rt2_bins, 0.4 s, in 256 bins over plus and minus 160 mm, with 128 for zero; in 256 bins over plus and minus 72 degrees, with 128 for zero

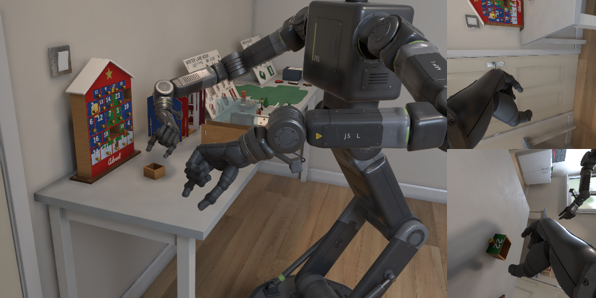R 522 -197 80, 56 38 -74, -55 83 0, 45, tips 15 6 125, 15 88 126, 6 44 74, -10 40 66, -22 39 60. L 518 375 200, 66 23 -71, -34 94 0, 28, tips 15 -17 124, 15 -76 125, 6 -44 74, -10 -40 66, -22 -39 59. Base. Camera 672 1113 587, -25 -90 -35, -96 26 3

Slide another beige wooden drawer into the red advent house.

0 128 128 112 130 126 138 136 128 128 128 128 128 128 128 128 128 128 128 128 128 128 128 128 128 128 128 128 128 181 128 128 128 128 128 128 128 128 128 128 128 128 128 128 128 128 128 128
